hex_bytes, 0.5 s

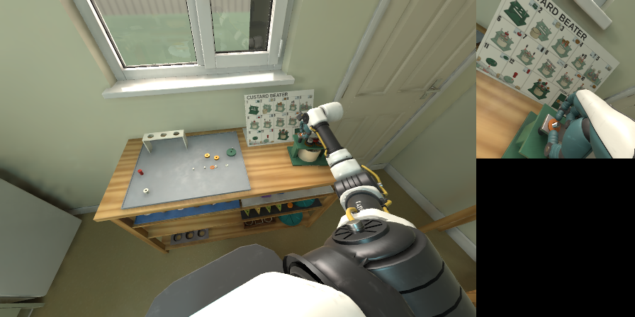R 331 533 637, 0 100 -1, -3 1 100, 9, tips 18 29 107, 18 63 108, 6 44 65, -10 42 58, -22 40 53. Base. Head -25 48. Camera 1542, 0 74 67, 100 0 0

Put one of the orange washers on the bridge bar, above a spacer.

7FA7FF807800800800D837FB79481D7F9875816800800800800800800800800800800800800800800
